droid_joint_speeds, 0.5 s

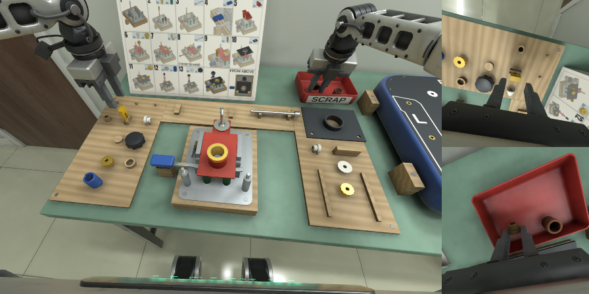R joints 85 27 -101 43 -87 69 26, 632 -289 31, 16 -2 -99, -17 -99 0, 22. L joints 96 50 -104 85 -85 81 -59, 501 289 89, 0 0 -100, 100 -7 0, 36. Torso joints 378. Base. Head 2 55. Camera 112 2 432, 57 2 -82, 3 -100 0

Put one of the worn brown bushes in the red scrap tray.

[-0.07, -0.04, 0.00, -0.07, 0.00, -0.06, -0.03, 0.70, 0.00, 0.00, 0.00, 0.00, 0.00, 0.00, 0.00, 0.67, 0.000, 0.000, 0.000, 0.000, 0.00, 0.00]
